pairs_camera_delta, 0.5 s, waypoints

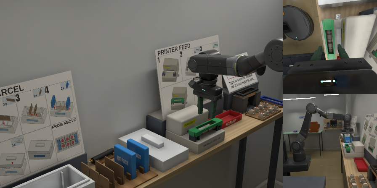R 264 78 1581, 1 94 35, -68 -26 69, 52. Camera 780, -1 -94 -35

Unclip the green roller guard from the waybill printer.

position x=+2 y=+49 z=+22 rotation rx=+0.1 ry=+0.0 rz=+0.0
